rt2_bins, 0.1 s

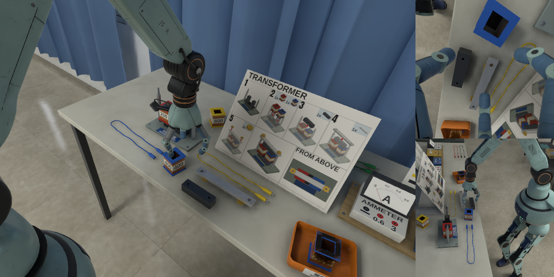R 410 -152 930, 0 0 -100, 88 -48 0, 84, tips 0 -50 147, 43 25 147, -43 25 146. Base. Camera -102 -390 1423, 73 24 -63, 36 -93 5

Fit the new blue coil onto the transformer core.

0 130 136 121 128 128 128 104 128 128 128 128 128 128 128 128 128 128 128 128
